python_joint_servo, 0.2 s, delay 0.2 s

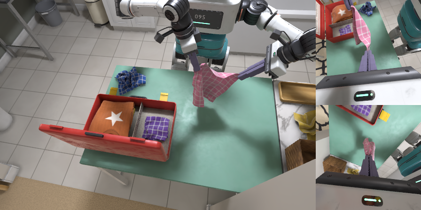R joints 119 10 -84 68 -58 95 -47, 451 46 323, -2 30 -95, -92 -38 -10, 2. L joints 75 59 -37 100 118 -105 -40, 410 228 266, 0 -58 -81, -100 2 -1, 2. Torso joints 284. Base. Camera 979 109 932, -46 -23 -86, -29 95 -9
right.servo_j([2.077, 0.172, -1.460, 1.192, -1.008, 1.656, -0.821])
right.gripper.move(0.002)
left.servo_j([1.316, 1.035, -0.652, 1.753, 2.061, -1.834, -0.693])
left.gripper.move(0.002)
torso.move(0.284)
base.move(0.000, 0.000, 0.000)

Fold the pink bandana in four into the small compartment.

right.servo_j([2.074, 0.198, -1.529, 1.247, -1.054, 1.623, -0.715])
right.gripper.move(0.003)
left.servo_j([1.573, 0.951, -0.883, 1.713, 1.943, -1.898, -0.609])
left.gripper.move(0.000)
